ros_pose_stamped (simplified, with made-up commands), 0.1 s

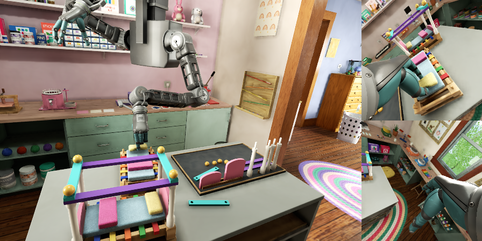R 544 49 517, 0 0 -100, 100 0 0, 96, tips 15 -12 123, 21 106 124, 4 106 125, -13 107 122. L 479 353 113, 0 0 -100, -63 -78 0, 16, tips 15 -24 125, 15 -68 126, 7 -43 73, -10 -41 65. Base. Camera 1006 909 507, -79 -51 -34, -56 82 6
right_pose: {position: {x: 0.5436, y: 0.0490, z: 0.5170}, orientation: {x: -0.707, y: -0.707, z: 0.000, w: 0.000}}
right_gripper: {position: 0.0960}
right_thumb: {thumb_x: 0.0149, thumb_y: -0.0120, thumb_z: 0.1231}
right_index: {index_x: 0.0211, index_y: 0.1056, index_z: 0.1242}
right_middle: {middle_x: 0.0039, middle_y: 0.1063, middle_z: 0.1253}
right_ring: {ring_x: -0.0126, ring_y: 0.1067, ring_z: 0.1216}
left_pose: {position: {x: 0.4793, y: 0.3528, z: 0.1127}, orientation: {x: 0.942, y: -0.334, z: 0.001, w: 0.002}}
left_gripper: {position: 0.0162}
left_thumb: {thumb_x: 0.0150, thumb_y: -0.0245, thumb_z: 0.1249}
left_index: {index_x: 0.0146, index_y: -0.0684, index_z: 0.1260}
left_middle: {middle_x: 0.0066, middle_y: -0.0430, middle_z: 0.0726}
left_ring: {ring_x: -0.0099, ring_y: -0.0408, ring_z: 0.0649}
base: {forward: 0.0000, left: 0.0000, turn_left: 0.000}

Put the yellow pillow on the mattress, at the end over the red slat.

right_pose: {position: {x: 0.5437, y: 0.0490, z: 0.5168}, orientation: {x: -0.707, y: -0.707, z: 0.000, w: 0.000}}
left_pose: {position: {x: 0.4788, y: 0.3524, z: 0.1034}, orientation: {x: 0.942, y: -0.334, z: 0.000, w: 0.002}}
left_gripper: {position: 0.0007}
left_thumb: {thumb_x: 0.0151, thumb_y: -0.0280, thumb_z: 0.1238}
left_index: {index_x: 0.0148, index_y: -0.0647, index_z: 0.1254}
left_middle: {middle_x: 0.0065, middle_y: -0.0431, middle_z: 0.0729}
left_ring: {ring_x: -0.0099, ring_y: -0.0408, ring_z: 0.0641}
